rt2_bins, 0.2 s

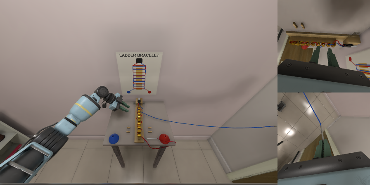R 381 -776 212, 4 -8 -100, 87 -50 7, 3. L 567 82 109, 0 -70 -71, 98 -13 12, 25. Base. Head 0 40. Camera 137 0 621, 77 0 -64, 0 -100 0

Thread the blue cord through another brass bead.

0 126 122 129 128 128 128 254 128 128 128 128 128 128 196 128 128 128 128 128
